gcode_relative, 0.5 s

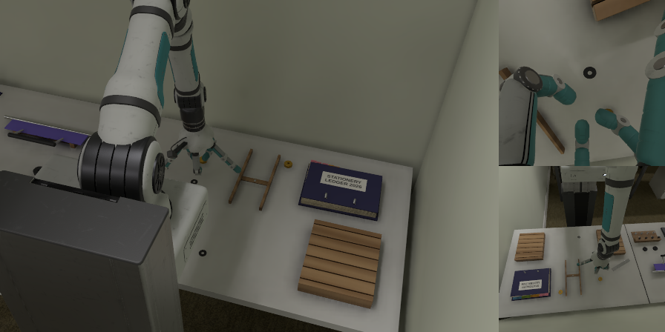R 557 63 63, 2 -5 -100, 96 27 1, 33, tips 0 -24 133, 111 -36 130, 14 20 133, -14 20 133, -112 -36 130. Base. Camera -487 -351 1135, 70 18 -69, 27 -96 2

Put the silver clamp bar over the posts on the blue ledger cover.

G91 G1 X-1.7 Y113.3 Z-2.4 A1.8 B0.8 C4.9 S32.7
